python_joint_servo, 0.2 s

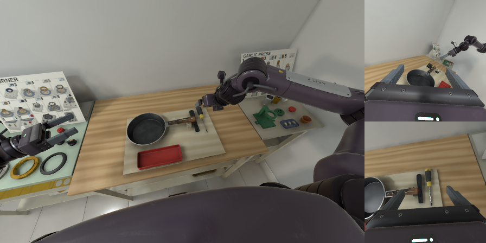R joints 88 65 -85 123 -70 -27 -36, 522 -224 201, 57 5 -82, 0 -100 -6, 110. L joints -28 57 38 105 -54 47 -123, 455 333 275, 52 -85 -7, -82 -52 25, 110. Torso joints 730. Base. Camera 127 -13 633, 59 -12 -80, -19 -98 0
right.servo_j([1.539, 1.134, -1.491, 2.144, -1.225, -0.463, -0.632])
right.gripper.move(0.110)
left.servo_j([-0.496, 0.988, 0.664, 1.836, -0.943, 0.826, -2.150])
left.gripper.move(0.110)
torso.move(0.730)
base.move(0.000, 0.000, 0.000)

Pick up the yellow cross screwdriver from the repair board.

right.servo_j([1.589, 1.122, -1.549, 2.136, -1.228, -0.471, -0.641])
left.servo_j([-0.494, 0.988, 0.669, 1.838, -0.945, 0.826, -2.145])
torso.move(0.729)
